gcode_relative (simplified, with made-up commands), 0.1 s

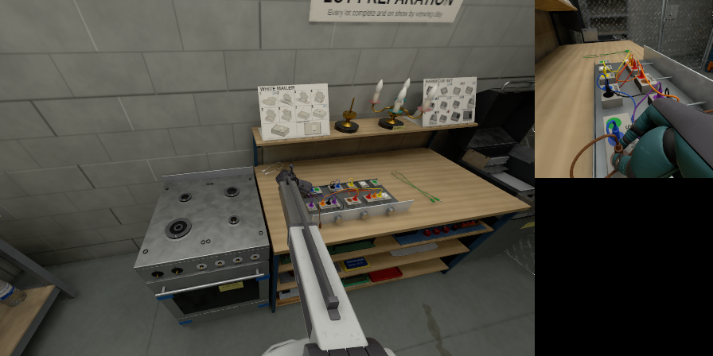R 844 -279 65, 55 -31 -78, -54 -84 -4, 0, tips 13 41 122, 16 62 122, 7 33 71, -8 29 64, -17 30 57. Base. Camera 38 151 825, 77 -18 -61, -23 -97 0

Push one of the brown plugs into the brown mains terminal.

G91 G1 X-0.1 Y-0.1 Z-1.9
M100 (thumb) 0.2 1.9 -0.9
M100 (index) 0.9 -1.1 0.0
